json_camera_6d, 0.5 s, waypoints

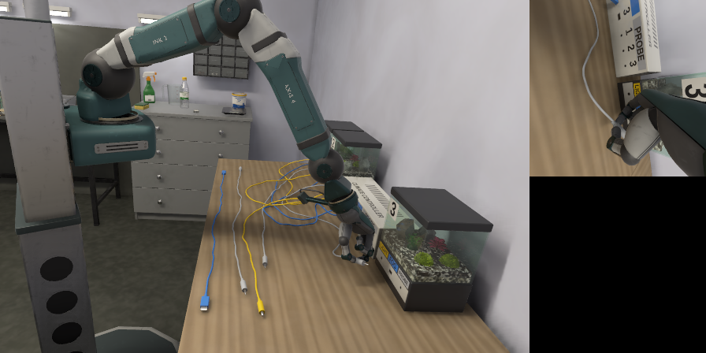R 206 198 775, -6 98 -16, 85 14 51, 0, tips 18 36 106, 18 57 108, 6 45 61. Base. Camera 491, 8 -93 -35
{"arm": {"position": [0.206, 0.198, 0.775], "rotation": [-0.522, 0.107, 0.846, 0.851, 0.138, 0.507], "gripper": 0.000, "thumb": [0.018, 0.036, 0.106], "index": [0.018, 0.057, 0.108], "middle": [0.006, 0.045, 0.061]}, "base": [0.000, 0.000, 0.000]}

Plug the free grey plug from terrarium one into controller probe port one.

{"arm": {"position": [0.218, 0.161, 0.856], "rotation": [-0.925, 0.138, 0.353, 0.378, 0.249, 0.892], "gripper": 0.000, "thumb": [0.020, 0.052, 0.096], "index": [0.022, 0.039, 0.095], "middle": [0.006, 0.045, 0.062]}, "base": [0.000, 0.000, 0.000]}
